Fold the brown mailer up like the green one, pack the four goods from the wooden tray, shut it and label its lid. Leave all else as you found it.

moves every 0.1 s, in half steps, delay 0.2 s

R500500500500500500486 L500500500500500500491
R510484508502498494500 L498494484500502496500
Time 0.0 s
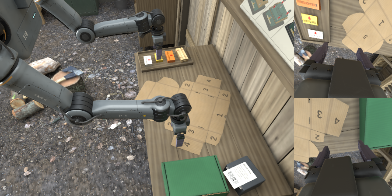C549 R523713377500600500510500401094e434646368 L508694501500600500510500401094e419648492

R527458523503496484462 L495484460500502490476
R545430537505492472500 L490474428499504482500
R557410546507490464460 L487466406501506476461
R564398552507490462466 L485460392501508474500
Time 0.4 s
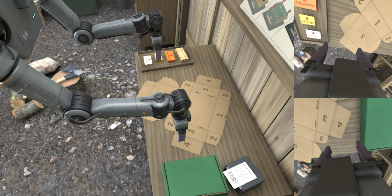C549 R527706380508600502512501401074e433646369 L508692495505600500509499400084e416649491

R566396554507490460460 L484456386499508472474
R566394554509490460473 L484456384499508472500
R562398552509488462476 L484456384501508472481
R553412544507490466500 L487456388501508470500
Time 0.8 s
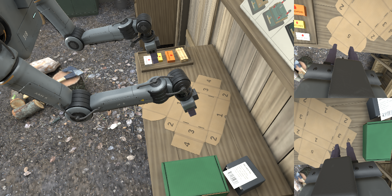C549 R541684391537593509521501402017e433647372 L504683471526597500503499400037e406654487

R539434533505494474500 L486454386499508470485
R523462519502496486500 L485456390499508474500
R510484508500498494500 L487460400499508476494
L489466420499506480500
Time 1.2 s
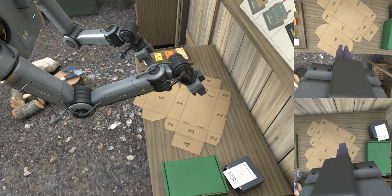C549 R551667400555582516527500404000e435645374 L501673446546589498497499400006e403655492

L490476440500504484500
L497486464
L500494486498502496500
R500500500
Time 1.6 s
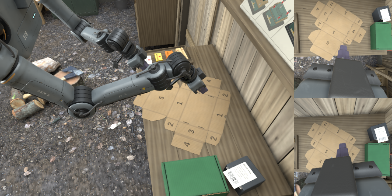C549 R552666400556581516527500404000e436644374 L498666430558581496493500400000e412651499

hold
hold
hold
hold
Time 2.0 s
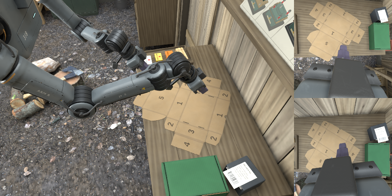C549 R552666400556581516527500404000e436644374 L498666429559581495493500400000e413650499

R500506500e500506500 L500506502e502506498
R500516500e500518500 L502516500e502516498
R498528500e500528500 L500528500e502528500
R500538500e500538500 L500536502e500536502
R500546500e498542500 L500546500e498542502
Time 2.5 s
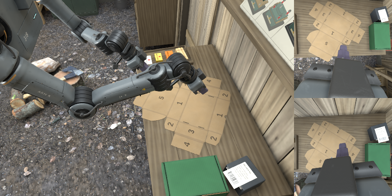C549 R552668400556581516527500404000e436646374 L498668429559581495493499400000e413652498

R500554500e498544498 L500554500e498542502
R500548500e498542498 L500548500e498542500
R500540500e500542500 L500540500e500540500
R500538500e500540500 L500538500e500540500
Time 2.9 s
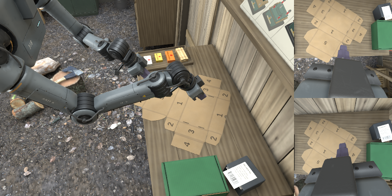C549 R552678401556581516527500404000e435655374 L498678429559581495493500400000e412661499

R500542500e500540500 L500542500e500540500
R500540500e500540500 L500540500e500540500
R500540500e500540500 L500540500e500540500
R500536500e500540500 L500538500e502540500
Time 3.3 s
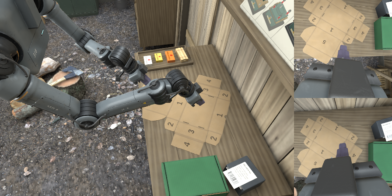C549 R552687400556581516527500404000e435664374 L498687429559581495493500400000e412670499

R500540500e500540500 L500540500e502540500
R500542500e500540500 L500540500e500540500
R500538500e500540500 L500538500e500540500
R500538500e500540500 L500538500e502540500
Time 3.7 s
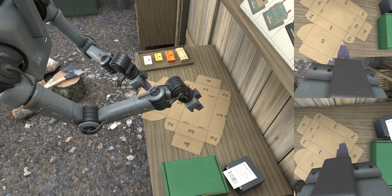C549 R552696400556581516527500404000e435673374 L498696429559581495493500400000e412678499

R500540500e500540500 L500540500e500540500
R500540500e500540500 L500540500e500540500
R500540500e500540500 L500540500e500540502
R500538500e500540500 L500540500e500540502
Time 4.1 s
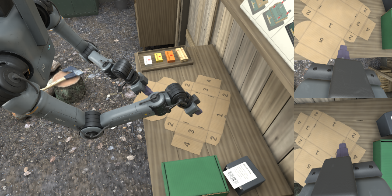C549 R552705400556581516527500404000e435682374 L498705429559581495493500400000e412687499

R500538500e500540500 L500538500e500540500
R500536500e500540502 L500534500e502540498
R500526500e502538502 L500526500e504538498
R500514500e502524502 L500516500e504524500
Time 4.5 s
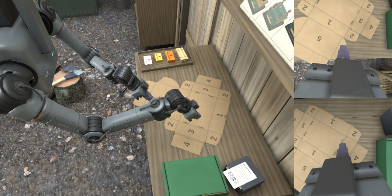C549 R552713400556581516527500404000e435690374 L498713429559581495493500400000e412696499

Re500508500 Le502506500
hold
hold
hold
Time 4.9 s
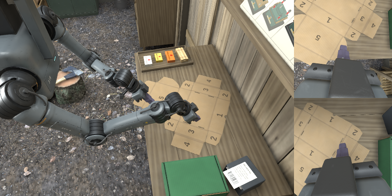C549 R552717400556581516527500404000e435696374 L498717429559581495493500400000e413701498

hold
R510530502 L504530494
R518562503 L510562488
R522584505502500500500 L511584482502500502500e492506490
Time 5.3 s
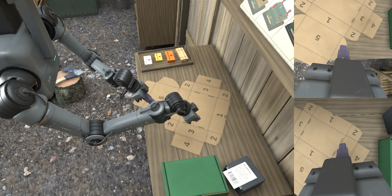C549 R552717400556581516527500404000e435696374 L498717429559581495493500400000e413701498

R524592507 L511594482
R520586505 L510586488
R510572502 L504572494
R502550500 L500548496
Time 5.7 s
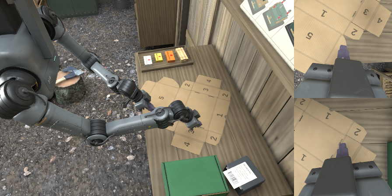C549 R557734401556581516527501404000e438694373 L501734426558581496493501400000e412702496

R496528500 L496528500
R484512499 L488512508
R466512495 L477512519
R444514492 L465512531
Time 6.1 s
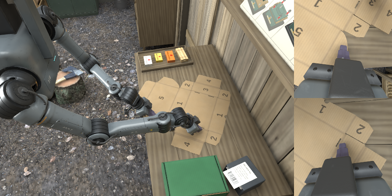C549 R558744402557581517527501404000e439693373 L501744425559581496493500400000e410703495

R430514490 L457514539
R418514491 L454514549
R406514491 L450514562
R390514495 L454514579
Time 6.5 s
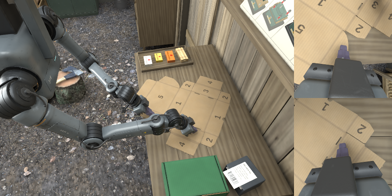C549 R550744400558580517527500404000e429700371 L497744429559580495492500400000e406704501

R378514504 L467514595
R371514518 L491512610
R369514534 L516512624
R380514558 L542512629
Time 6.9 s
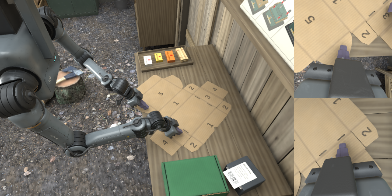C549 R529744399558580517527500404000e409708367 L489744444559580494492499400000e394705512

R396514577 L562512624
R413514589 L574512612e521504473
R427514594 L575512598e546498485
R437514596 L573512586
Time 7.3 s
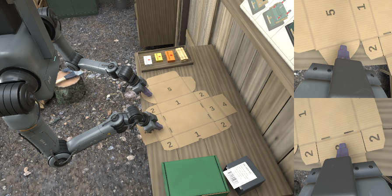C549 R505744409559579516527500404000e394711358 L498744468559581495492499400000e383708508

R449514588 L562512568
R458514577 L550512552
R466514567 L541512541
R472514559 L533512533
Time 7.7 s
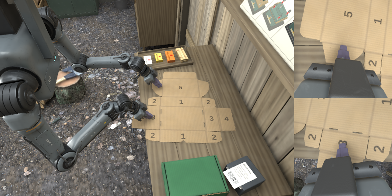C549 R494744427558580516527500404000e401709354 L513744485558581495492500400000e393708505

R476514549 L525512525
R481514533 L515512518
hold
hold
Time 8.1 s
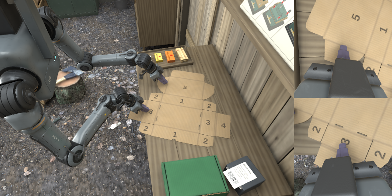C549 R490744438558580516526500404000e409708358 L521744490558581495492500400000e401705505

hold
R506486492 L484478499
R529462473 L470448485
R564458448 L458446451
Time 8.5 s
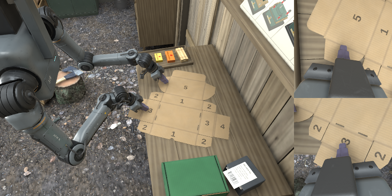C549 R490744439557580516527500404000e409708359 L522744491558581496493500400000e401705505

R588472425 L453468417
R593484417 L457496397
R595488417 L465518395
R602488421 L480534421
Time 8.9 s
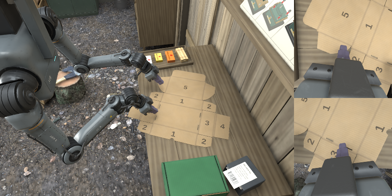C549 R505737427556581516527500404000e406709362 L512735478558581496493500400000e396708502

R606490423 L490544448
R608494427 L493532476
R610498431 L498512492
R612502436
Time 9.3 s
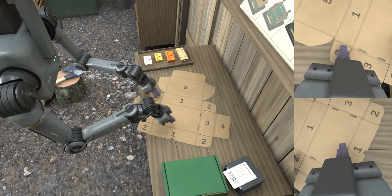C549 R527735410556581517528501404000e410708373 L508743462558581496493501400000e396706506

R616506442 L502500500
R620510446
R617514452
R591528461
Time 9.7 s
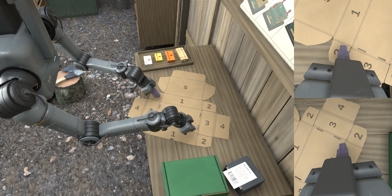C549 R552736397556581517528501404000e428700376 L508743462558581496493500400000e396706506

R561540472
R529540483 L498510502
R506526492 L498518502
R484514491 L498512506
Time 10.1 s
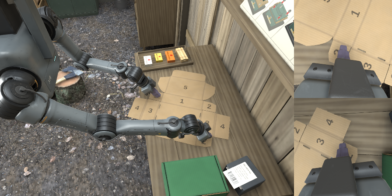C549 R569743390556581517528501404000e448685373 L508743462558581496493500400000e396706506

R461512483 L494510514
R437512480 L493510522
R417512479 L489510530
R397512479 L489510538
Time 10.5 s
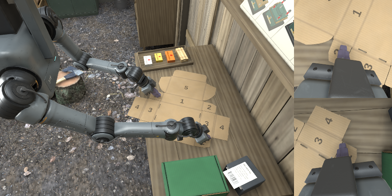C549 R565744388557580517528501404000e445688372 L508744464559581496492500400000e395706507

R381512480 L493510546
R367512484 L496510548
R362512488 L500510548
R364512496 L503510542
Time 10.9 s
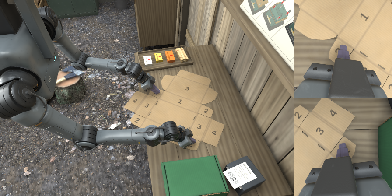C549 R544744384558580517528500404000e425702372 L508744471559581495492500400000e392707508

R372514504 L505510534
R390512509 L507510526
R408512511 L507510520
R428512512 L504510516e508496510
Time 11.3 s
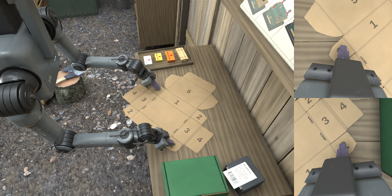C549 R517744383559579517527500404000e398710373 L509744479559581495492500400000e391707507

R442512512 L502510514
R462512509 L500510510
hold
hold
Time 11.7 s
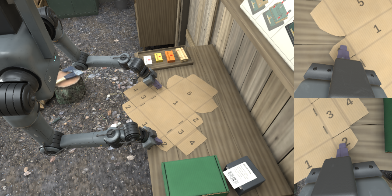C549 R505744385558580516527500404000e384711373 L511744481559581495492500400000e393707508

hold
R514484510 L496484502
R543456519 L494466500
R587448529 L500482496
R617464536 L502514494
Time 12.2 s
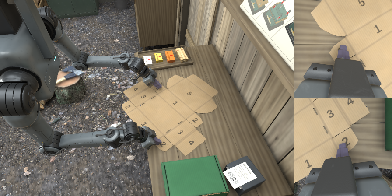C549 R505743386557581516527500404000e385711373 L510743481558581496492500400000e393707508

R624480550 L498520496
R616490560
R610498573
R605504583 L502500500
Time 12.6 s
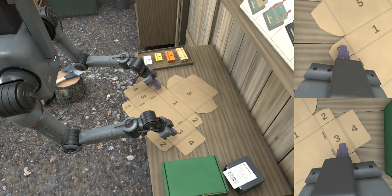C549 R528735394556581517527501404000e409708373 L510743480558581496493500400000e393707508

R599510591
R591518591
R572534574
R548546551 L500502500
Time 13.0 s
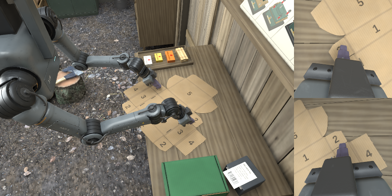C549 R551736411556581516527501404000e433697378 L510743480558581496493501400000e393707508

R521542525 L498510498
R500528506 L498516498
R480516489 L500512504
R461510475 L502510506
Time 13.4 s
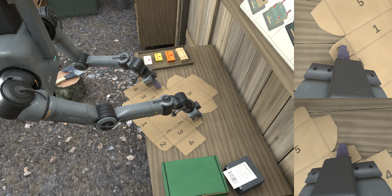C549 R563743423556581516527500404000e447683385 L510743480558581496493500400000e393707508

R433512460 L506510510
R408512449 L510510512
R388512445 L514510510
R376512446 L518510503
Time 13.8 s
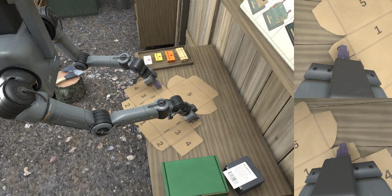C549 R556744419557580517527501404000e438692381 L511744481559581496492500400000e393707508

R379512454e383552470 L518510497
R391512463e397536477 L516510494
R415512475 L512510492
R437512484 L510510492
